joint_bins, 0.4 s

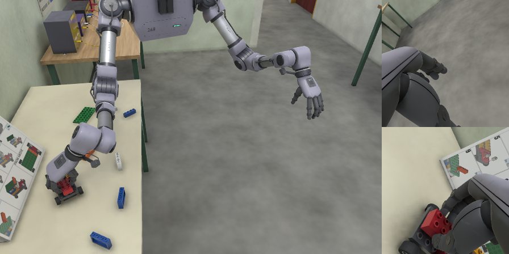R joints 39 18 51 -25 -86 60, 557 -554 60, -24 -7 -97, 27 -96 1, 25, tips 15 27 124, 22 68 125, 5 67 125, -12 43 56, -28 40 51. L joints 26 26 93 25 -82 1, 592 425 134, 0 0 -100, -100 0 0, 96, tips 15 12 123, 26 -105 124, 5 -106 125, -16 -106 122, -40 -102 103. Torso joints 387. Base. Camera 1337 -413 846, -72 31 -62, 40 92 0

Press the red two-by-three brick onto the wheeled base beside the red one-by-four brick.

129 127 123 127 129 132 29 128 128 128 128 128 128 128 128 128 128 128 128 128 128 128 128 128 128 128 128 128 255 128 128 128 128 128 128 128 128 128 128 128 128 128 128 128 128 128 128 128
